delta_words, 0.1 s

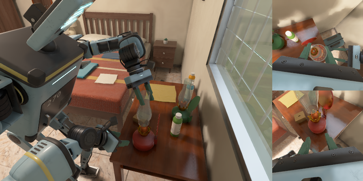R -61 538 420, 53 69 49, 68 -1 -73, 49. L 45 396 508, 35 82 -45, -77 -2 -64, 43. Base. Camera 683, 0 56 83, 100 0 0

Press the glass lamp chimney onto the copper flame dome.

R right 0 L right 2 down 5 close 10
